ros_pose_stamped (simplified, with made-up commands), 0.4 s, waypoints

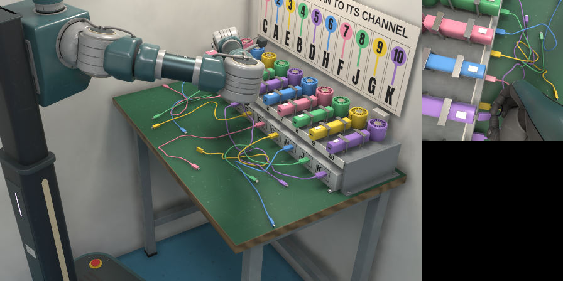R 551 -237 108, 57 33 -75, -44 -65 -62, 0, tips 14 38 106, 19 50 108, 7 45 63, -10 43 56, -22 41 51. Base. Camera -626 -1095 892, 64 54 -55, 65 -76 0
pose: {position: {x: 0.5515, y: -0.2370, z: 0.1075}, orientation: {x: -0.880, y: 0.318, z: -0.227, w: 0.269}}
gripper: {position: 0.0000}
thumb: {thumb_x: 0.0139, thumb_y: 0.0380, thumb_z: 0.1057}
index: {index_x: 0.0193, index_y: 0.0502, index_z: 0.1080}
middle: {middle_x: 0.0070, middle_y: 0.0448, middle_z: 0.0627}
ring: {ring_x: -0.0097, ring_y: 0.0429, ring_z: 0.0563}
little: {little_x: -0.0222, little_y: 0.0414, little_z: 0.0515}
base: {forward: 0.0000, left: 0.0000, turn_left: 0.000}

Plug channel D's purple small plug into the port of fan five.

pose: {position: {x: 0.5457, y: -0.2346, z: 0.1077}, orientation: {x: -0.880, y: 0.319, z: -0.226, w: 0.269}}
thumb: {thumb_x: 0.0179, thumb_y: 0.0421, thumb_z: 0.1037}
index: {index_x: 0.0204, index_y: 0.0453, index_z: 0.1041}
middle: {middle_x: 0.0067, middle_y: 0.0438, middle_z: 0.0667}
ring: {ring_x: -0.0099, ring_y: 0.0419, ring_z: 0.0594}
little: {little_x: -0.0211, little_y: 0.0405, little_z: 0.0545}
base: {forward: 0.0004, left: -0.0002, turn_left: 0.000}
